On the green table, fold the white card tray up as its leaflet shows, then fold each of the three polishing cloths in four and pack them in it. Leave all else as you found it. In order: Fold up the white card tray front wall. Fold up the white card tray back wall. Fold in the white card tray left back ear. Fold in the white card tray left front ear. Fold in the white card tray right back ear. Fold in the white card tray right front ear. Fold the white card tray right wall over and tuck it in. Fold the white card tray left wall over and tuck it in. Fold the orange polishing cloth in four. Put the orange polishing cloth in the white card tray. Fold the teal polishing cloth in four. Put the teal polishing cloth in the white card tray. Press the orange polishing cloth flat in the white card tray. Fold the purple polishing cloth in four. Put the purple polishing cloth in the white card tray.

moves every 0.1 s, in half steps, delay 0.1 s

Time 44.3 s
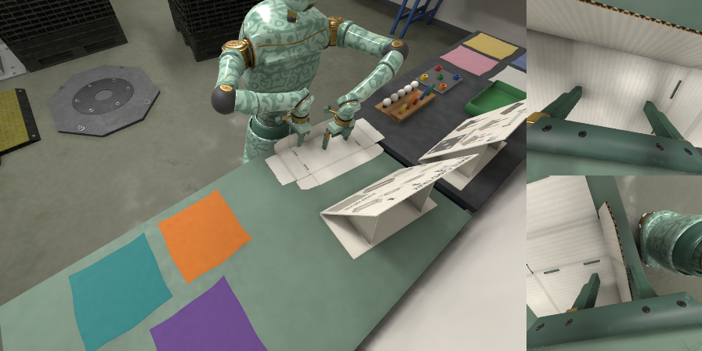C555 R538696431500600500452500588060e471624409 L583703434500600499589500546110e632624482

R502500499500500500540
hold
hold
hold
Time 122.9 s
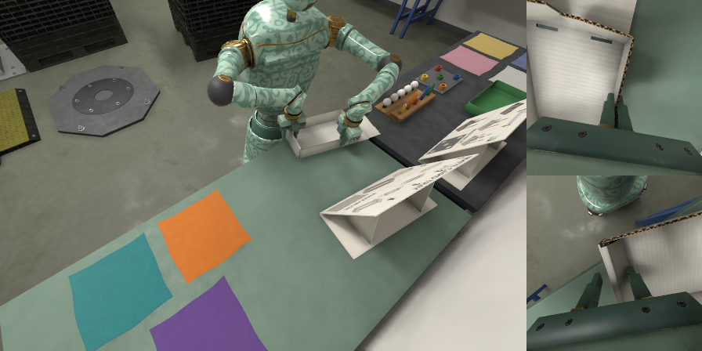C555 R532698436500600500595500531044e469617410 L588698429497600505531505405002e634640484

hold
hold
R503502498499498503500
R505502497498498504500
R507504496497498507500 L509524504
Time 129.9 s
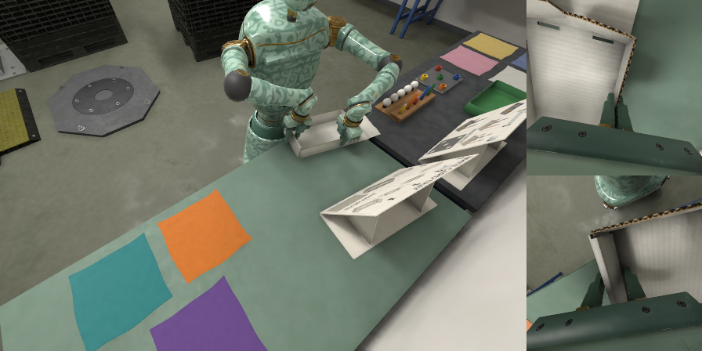C555 R533699433483598494592518534034e482613411 L588698429498600505533505406002e634640483

R503492498503500493500
R506486498504500491500
R506482498505500490500
R506480498506500487500
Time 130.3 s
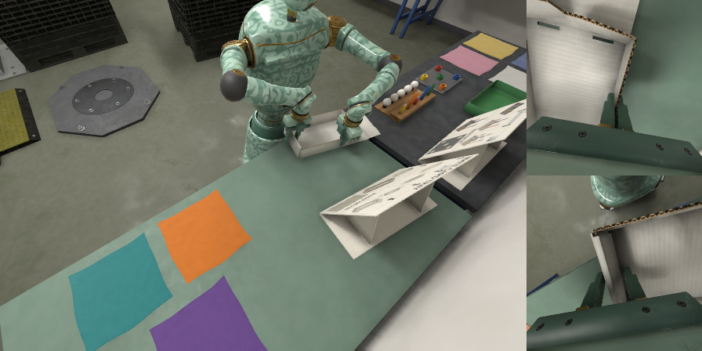C555 R534697433489599495593512534034e479613411 L588698429498600505533505406002e634640483

R506478498505500485500
R508474497506500487500
R508470497505500490500
R510468496
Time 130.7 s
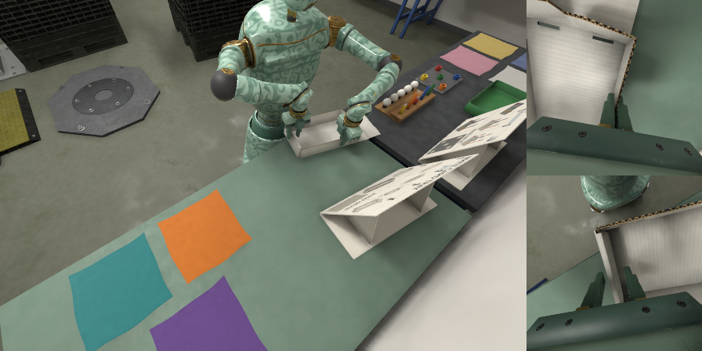C555 R535691433499600499594502534034e472612411 L588698429498600505533505406002e634640483

R511468495
R517480497
R521494499
R516504499
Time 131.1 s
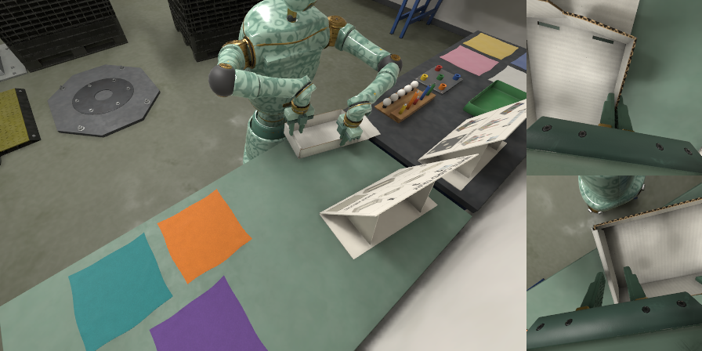C555 R538686433500600500594500534034e471609412 L588698429498600505533505406002e634640483

R508508497
R503508498
R502504499
hold
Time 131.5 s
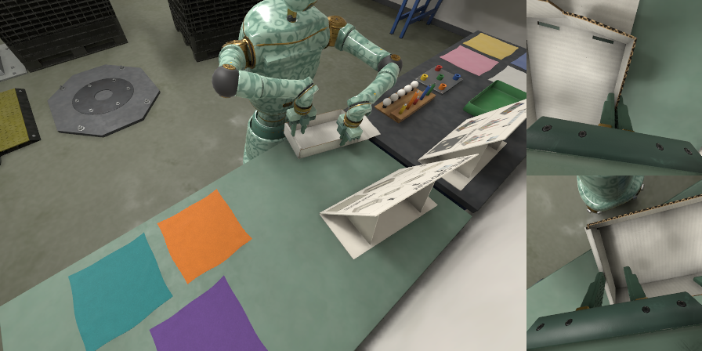C555 R540687433500600500594500534034e474609412 L588698429498600505533505406002e634640483

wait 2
R501502497
R501504497
R502506499
R500506500
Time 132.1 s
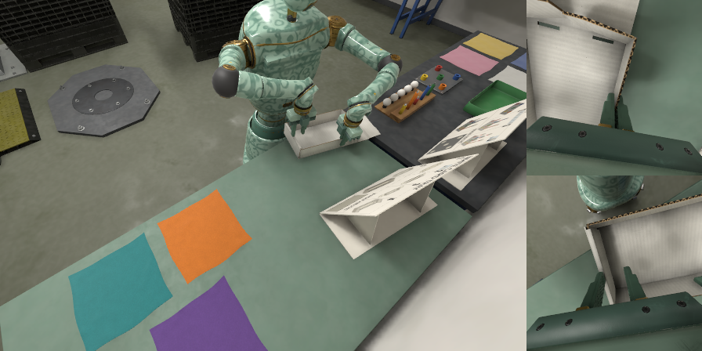C555 R540687433500600500594500534034e474610411 L588698429498600505533505406002e634640483

R500508500
hold
R500510500
R500512500
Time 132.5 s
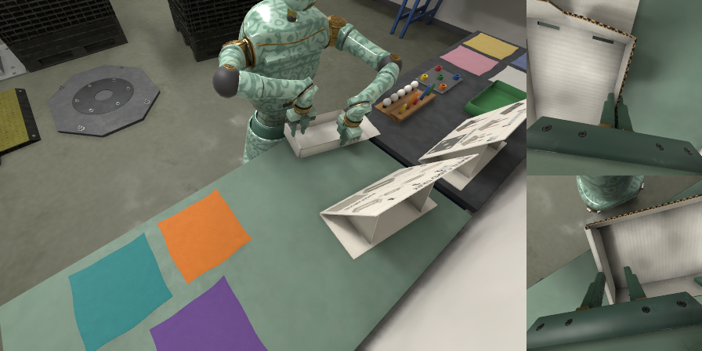C555 R540687433500600499594500534034e474609411 L588698429498600505533505406002e634640483

R499514498
R499516498
R499516498
R499518498
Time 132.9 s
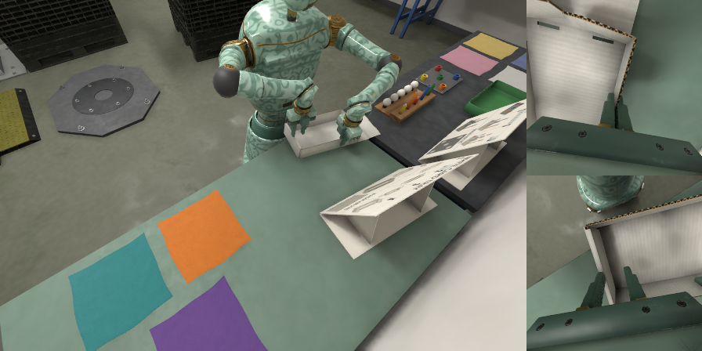C555 R540688433500600499594501534034e474610411 L588698429498600504533505406002e633640483

hold
hold
hold
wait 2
R499510498 L499514503
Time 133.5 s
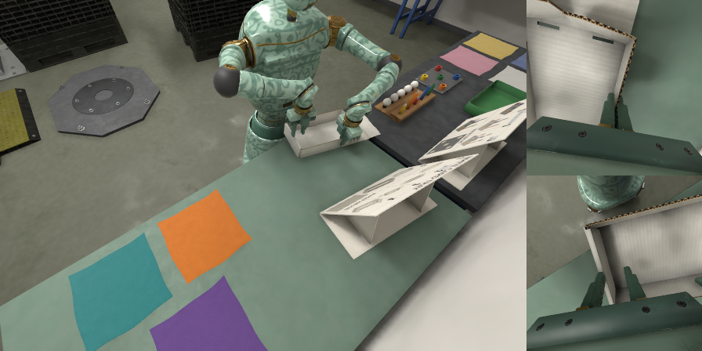C555 R540688433499600499594501534034e475610411 L588698429498600504533505406002e633640483

R500502500502500499506 L499510503
R500490500 L499504503
R499478498502500499511 L499500503
R500470500 L499498503
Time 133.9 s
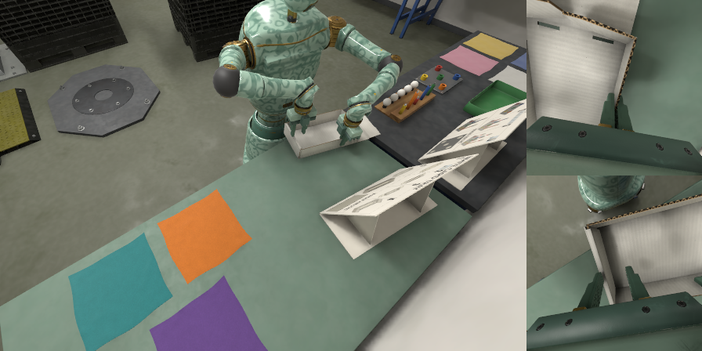C555 R540686433499600500594501534050e474609412 L588698429497600505533506406002e634639483

R501474502 L500496500
L500496500
R500496500
R498500501
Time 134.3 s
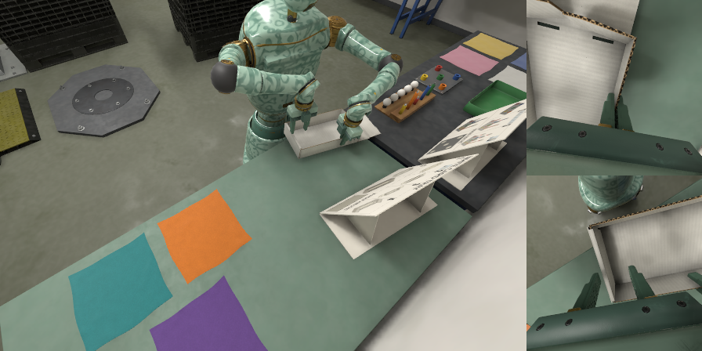C555 R540682433500600500594500534050e473606413 L588697429498600505533506406002e634639483

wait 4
R499500503 L499502503
hold
hold
hold
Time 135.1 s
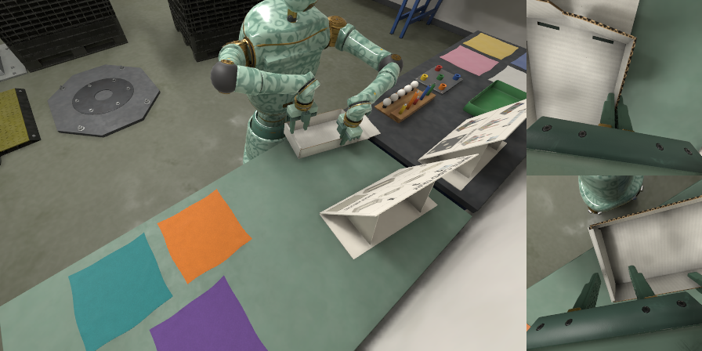C555 R540682433500600500594500534050e473606413 L588697429498600505533506406002e634639483

R501500497500498500504 L498500497500498500500
R501502490500494500511 L495500492500496500500
R502504485500492500500 L490498488500494500500
R503504479499492498510 L486498485500490500500
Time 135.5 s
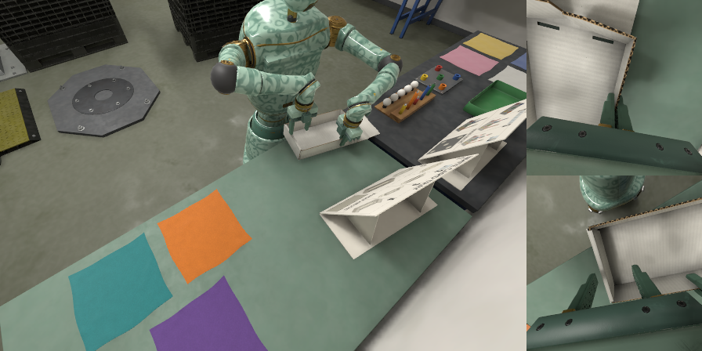C555 R540682431499600500593500537061e473606412 L587698428498600505535506407002e633639483

R504504476499490498500 L485500481500488500500
R504504473500488500510 L484500479500488500500
R505504471500486500500 L484498479500486500500
R505504471500486500509 L484498479500486500500
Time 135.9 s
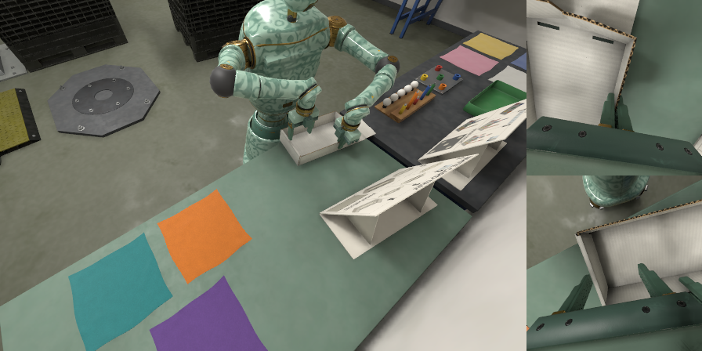C555 R541683426500600500590500544081e472609412 L584698424497600505543506410002e629639480

R505506471500488500500 L484498479500486500500
R506506472500488500510 L484500479498486501500
R504506473500486500500 L484500479498488501500
R504504473499488498507 L484498482500488500500
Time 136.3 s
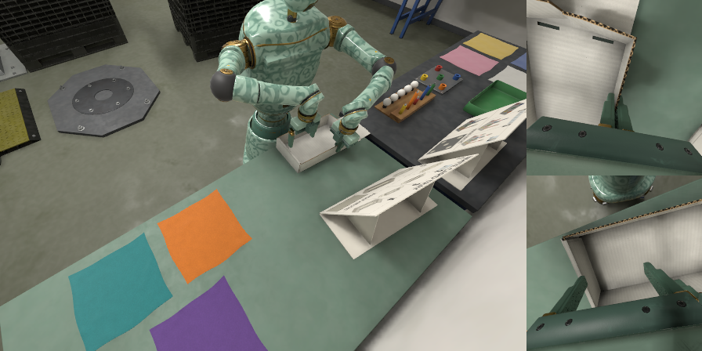C555 R542685419499600501585500553100e472612411 L581698419497600505553506415002e624638476

R504502476499490498500 L485498484500488500500
R503502479500490500503 L489498486500490500500
R503502486498492501500 L493498488500494500500
R502502492 L495498492500496500500
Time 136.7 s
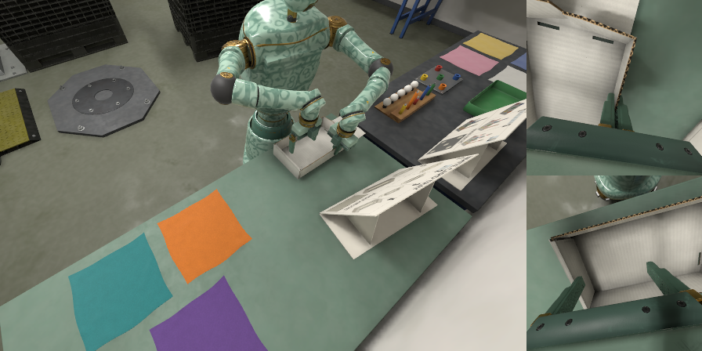C555 R543685414500600501580500560110e472614410 L578697415497600505559506420002e620638473

R500500496499498498500
L498500501498498501500
R500500500500500500500
R501500502 L498498501500500500500
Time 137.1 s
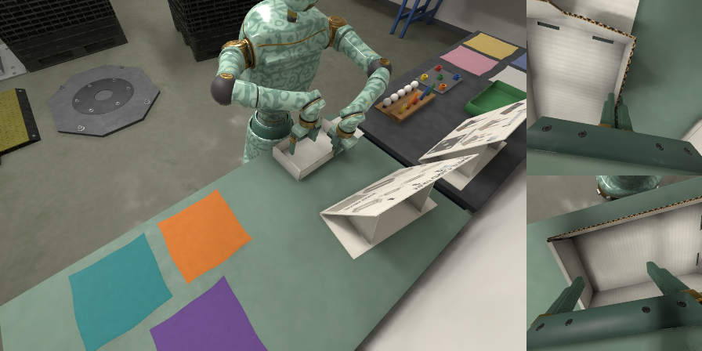C555 R543685413500600500579500561110e472615410 L578698414496600504561505421002e619638473

L498498501
hold
hold
hold
R499496503
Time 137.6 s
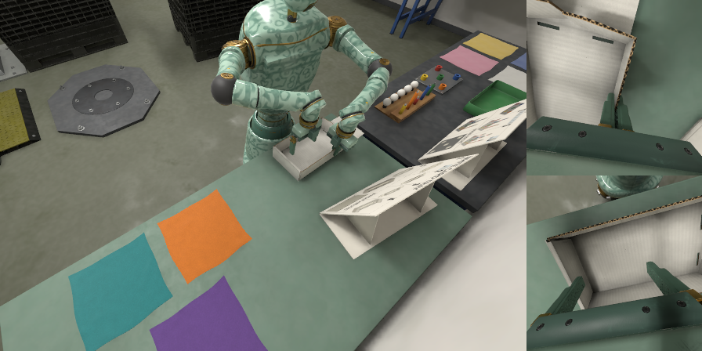C555 R543686413500600500579500561110e472615410 L578697414497600504561505421002e619638473

hold
hold
R500500500
hold
L500498500500500500520
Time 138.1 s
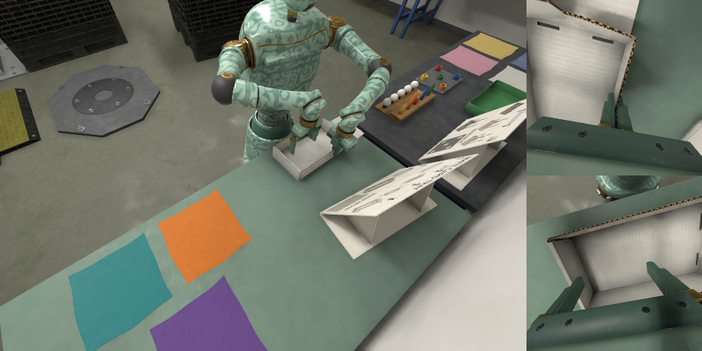C555 R543685413500600500579500561110e472615410 L578698414497600504561505421002e619638473

hold
hold
L499500503
L499498503500500500508
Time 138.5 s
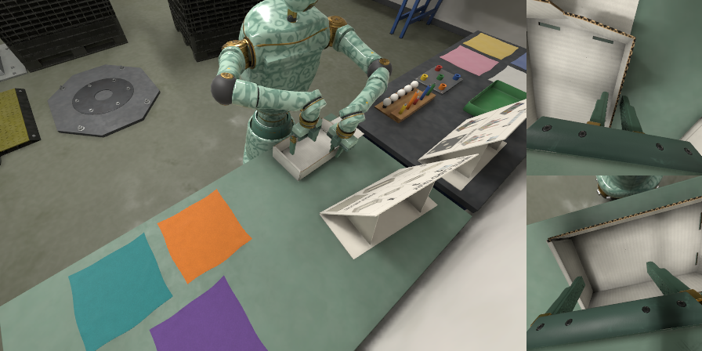C555 R543685413500600500579500561110e472615410 L578697414497600504561505421022e619638473

L502492503
L502490503
hold
hold
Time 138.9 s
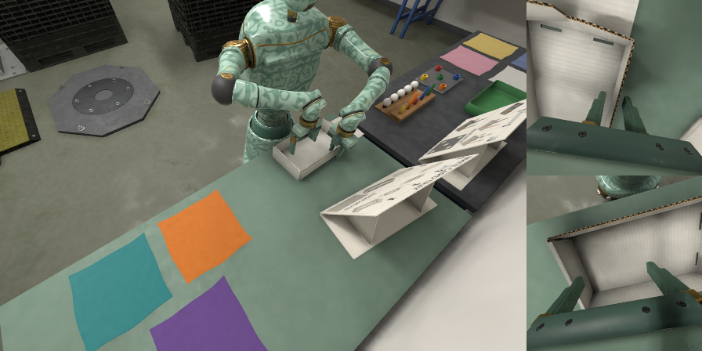C555 R543685413500600500579500561110e472615410 L578696415497600504561505421030e619637473

hold
R498500501 L505486504500496500500
R498502501 L511472510497494499500
R501506502 L516458514496490498500
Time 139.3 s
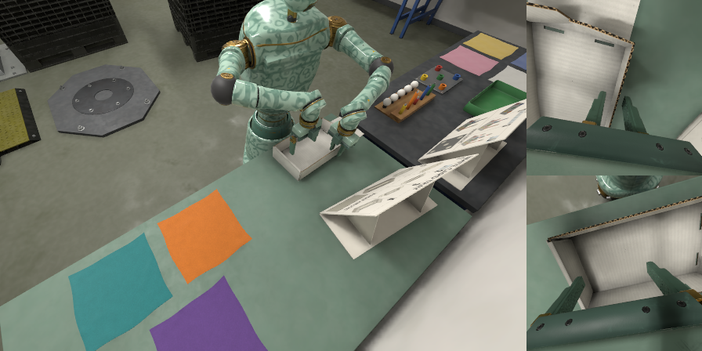C555 R543686413500600500579500561110e472615410 L579694415497600504562505422030e620636473

R501508502 L519450519495486496500
R500508500 L522452524496480498500
R500508500 L523460528497478499496
R501508502 L522476531499474503500
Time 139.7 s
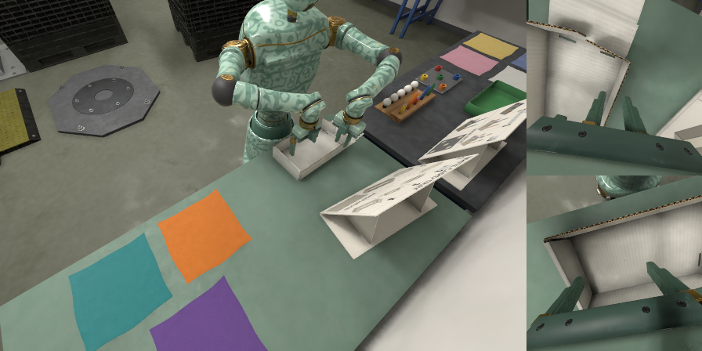C555 R543687413500600500579500561110e472616410 L583685420498600500571501430029e626629477

R501510502 L520488532500470504500
R501510502 L518496531500470507500
R500510500 L516498533500470507495
R500510500 L517498534500470507500
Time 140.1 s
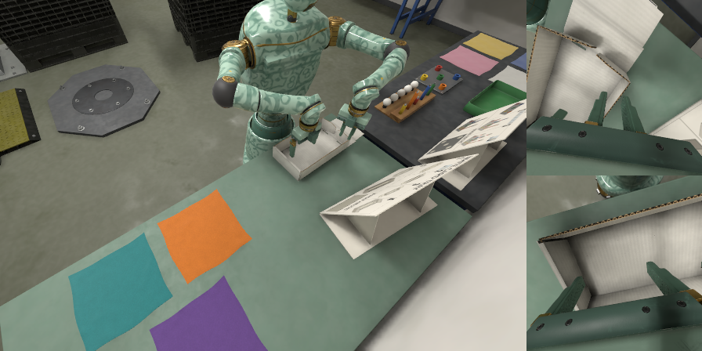C555 R543690413500600500579500561110e473617410 L587683426495600498585504447021e634626483

R500510500 L519498533500470507500
R501508502 L519498533501468509500
R501508502 L519498533501468509495
R500510500 L519498533500470507500
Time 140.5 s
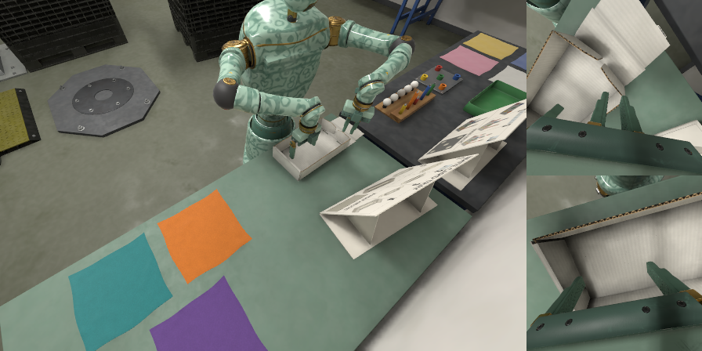C555 R544692413500600500579500561110e473619409 L591682433489599496594509469016e641625491

R500510500 L518498531500470507497
R500510500 L518498531500470507500
R501510502 L519498533500470507500
R501510502 L519498533500470507500
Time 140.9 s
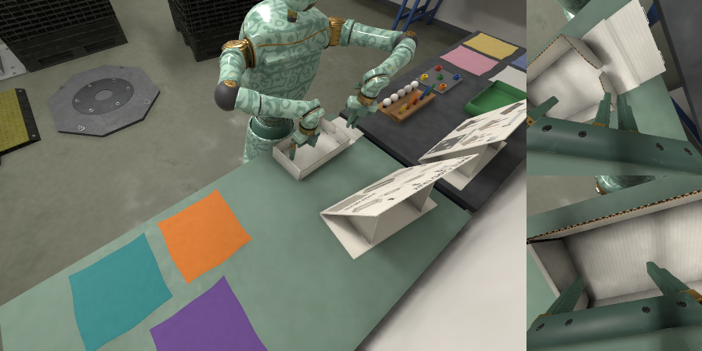C555 R544695413500600500579500561110e474620409 L595682440485599493599514491013e647624500

R500508500 L520498532500470507496
R500508500 L518498531500470507500
R500510500 L519500533500470507500
R500510500 L520504535500470507500
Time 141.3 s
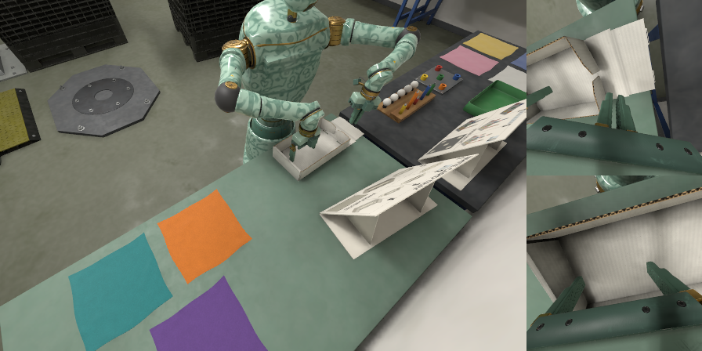C555 R544697413500600500579500561110e474622409 L600682447482598489597520513008e653624509

R500510500 L522510535500470507500
R500510500 L526524541501470509500
R500510500 L528538544500472512492
R501510502 L530546547501472513500
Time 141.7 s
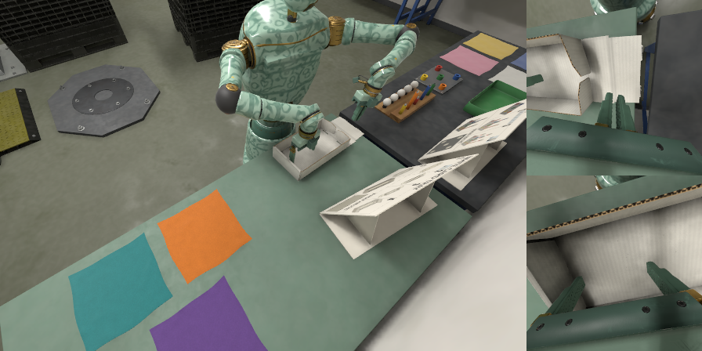C555 R544699413500600500579500561110e474623409 L605686455479596484590525535008e657626521

R501510502 L530546547503472512500
R500508500 L527540542502474511500
R500506500 L522534535501480509500
R500504500 L517526527502484506500
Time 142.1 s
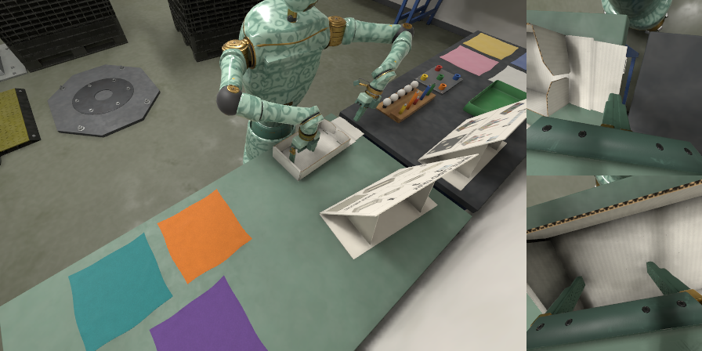C555 R544701413500600500579500561110e475625409 L611695464474595480579533552000e660632536

R501504502 L510518520500490504500
R498502501 L504508510501494502500
L500502504
L500498500500500500500
